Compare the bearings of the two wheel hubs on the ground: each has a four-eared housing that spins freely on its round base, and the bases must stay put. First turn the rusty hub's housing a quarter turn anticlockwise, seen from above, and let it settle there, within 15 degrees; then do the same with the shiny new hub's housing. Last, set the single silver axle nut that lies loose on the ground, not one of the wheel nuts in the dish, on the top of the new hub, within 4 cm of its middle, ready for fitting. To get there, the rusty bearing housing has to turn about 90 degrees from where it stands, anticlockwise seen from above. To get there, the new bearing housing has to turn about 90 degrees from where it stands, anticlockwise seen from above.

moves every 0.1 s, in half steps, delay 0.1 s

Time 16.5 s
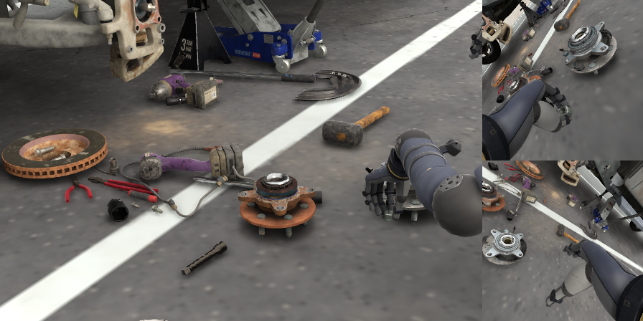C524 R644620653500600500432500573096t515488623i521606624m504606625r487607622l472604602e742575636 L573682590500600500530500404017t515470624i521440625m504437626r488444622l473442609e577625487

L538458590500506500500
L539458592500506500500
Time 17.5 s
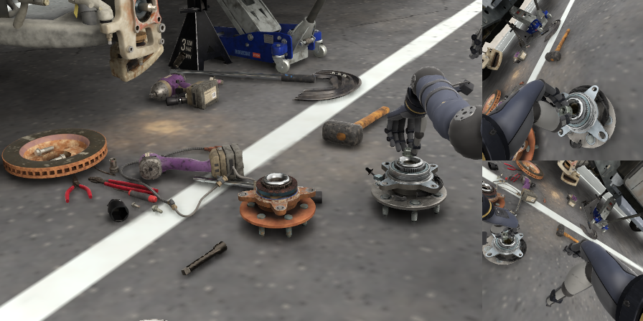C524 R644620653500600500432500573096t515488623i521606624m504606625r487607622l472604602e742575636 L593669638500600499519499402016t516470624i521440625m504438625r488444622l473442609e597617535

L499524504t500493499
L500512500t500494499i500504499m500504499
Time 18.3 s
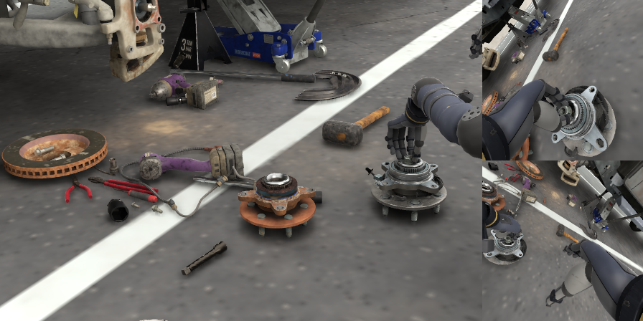C524 R644620653500600500432500573096t515488623i521606624m504606625r487607622l472604602e742575636 L593675640500600500519500402017t516471624i521440625m504438625r488444622l473442609e600618536

L500496500t500502500i500498500m500498500r500497500l500497500
L500492500t500503500i500496500m500496500r500496500l500496500
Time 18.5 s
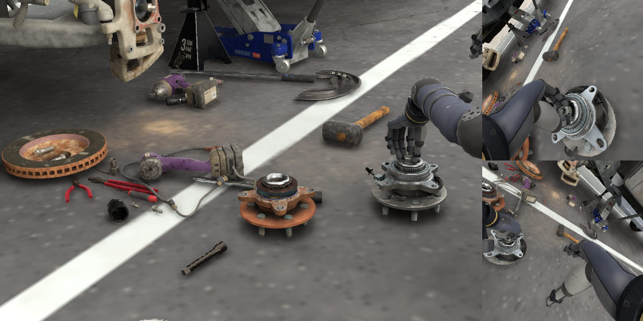C524 R644620653500600500432500573096t515488623i521606624m504606625r487607622l472604602e742575636 L593675640500600500519500402018t516472624i521440625m504438625r488444622l473442609e600618536

L500484500t500504500i500495500m500496500r500495500l500495500
L500474500t500511500i500486500m500488500r500486500l498483500e488484500
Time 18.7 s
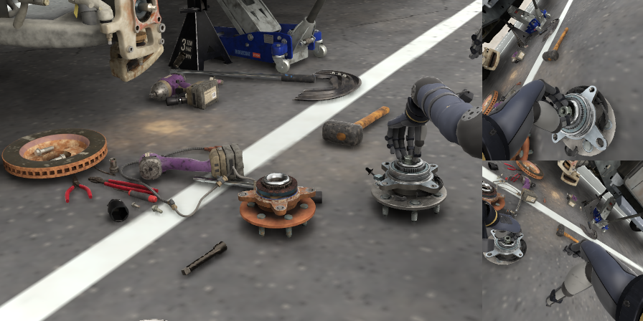C524 R644620653500600500432500573096t515488623i521606624m504606625r487607622l472604602e742575636 L593674640500600500519500402021t516473624i521438625m504436625r488442622l473439609e600618536

L500454500t500516500i500481500m500484500r500480500l500479500
L499436496t499513500m500485500l500485500
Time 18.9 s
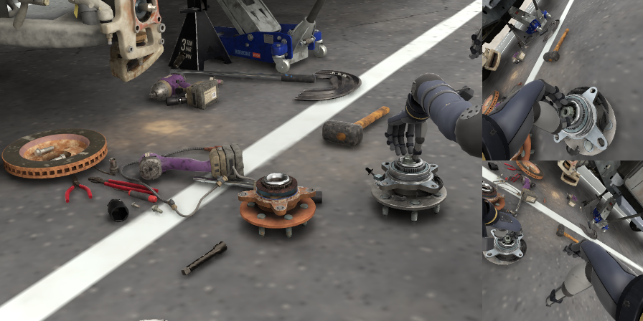C524 R644620653500600500432500573096t515488623i521606624m504606625r487607622l472604602e742575636 L593672640500600500519500402029t516477624i521433625m504432625r488437622l472434609e599617536

L497428481r500488500l501492500
L497428467r500494500l500495500
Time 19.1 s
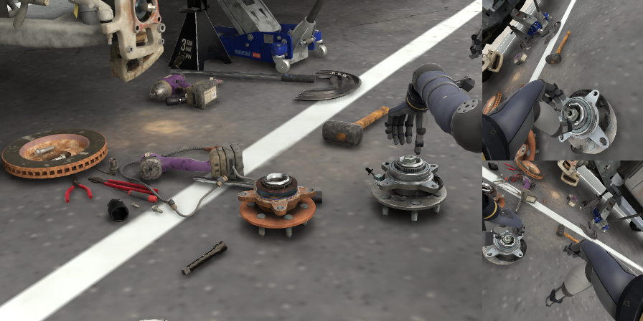C524 R644620653500600500432500573096t515488623i521606624m504606625r487607622l472604602e742575636 L593665640500600500519500402052t516487624i521420625m504420625r488423622l472419609e597614535

L494438455r500496500
L495450451
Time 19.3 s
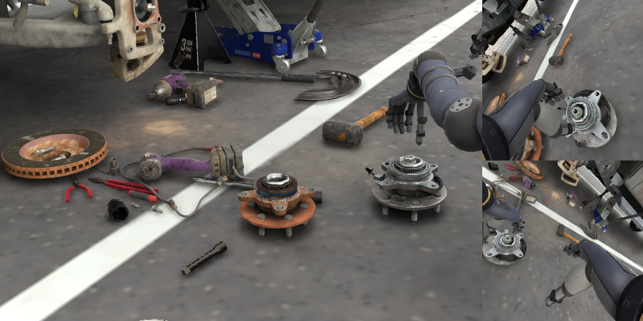C524 R644620653500600500432500573096t515488623i521606624m504606625r487607622l472604602e742575636 L593657636500600501519501402057t515490624i521418625m504417625r488418622l472417610e592612532

L495466461
L497480477
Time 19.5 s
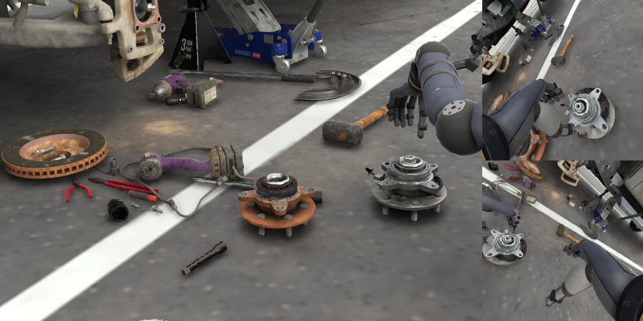C524 R644620653500600500432500573096t515488623i521606624m504606625r487607622l472604602e742575636 L592651631500600501519501402058t515490624i521418625m504417625r488417622l472415609e588612527

L499492490
hold
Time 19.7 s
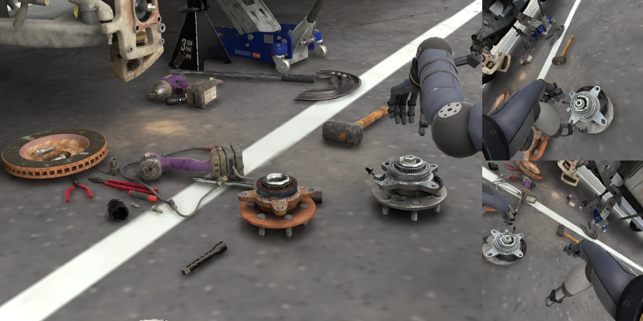C524 R644620653500600500432500573096t515488623i521606624m504606625r487607622l472604602e742575636 L592649628500600500519501402058t515490624i521418625m504417625r488417622l472414609e586612525

L500500500
hold
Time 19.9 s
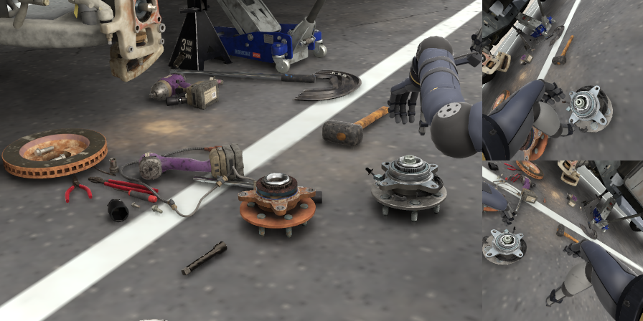C524 R644620653500600500432500573096t515488623i521606624m504606625r487607622l472604602e742575636 L592649628500600500519500402058t515490624i521418625m504417625r488417622l472414609e585612525

hold
hold
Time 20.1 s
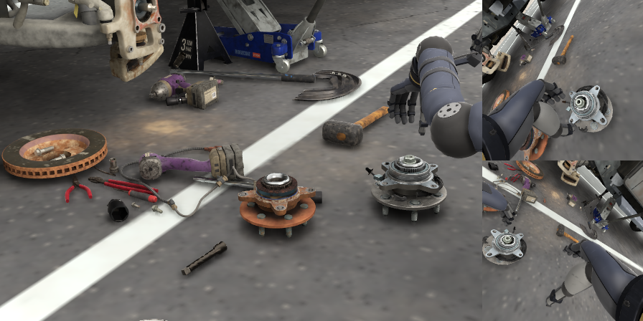C524 R644620653500600500432500573096t515488623i521606624m504606625r487607622l472604602e742575636 L592649628500600500519500402058t515490624i521418625m504417625r488417622l472414609e585612525

hold
hold
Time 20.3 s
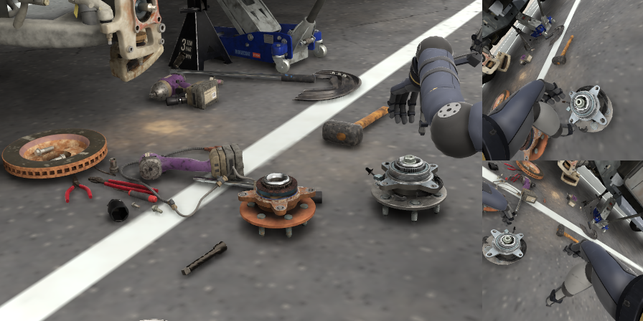C524 R644620653500600500432500573096t515488623i521606624m504606625r487607622l472604602e742575636 L592649628500600500519500402058t515490624i521418625m504417625r488417622l472414609e585612525

hold
hold
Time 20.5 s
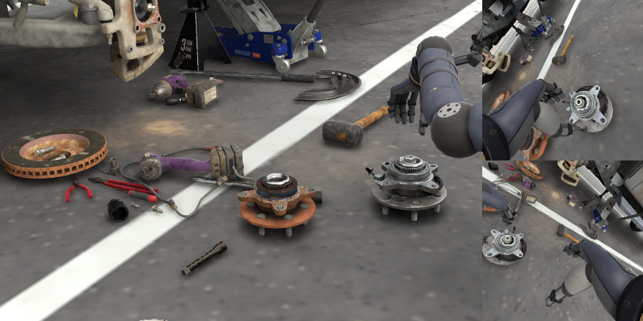C524 R644620653500600500432500573096t515488623i521606624m504606625r487607622l472604602e742575636 L592649628500600500519500402058t515490624i521418625m504417625r488417622l472414609e585612525

done
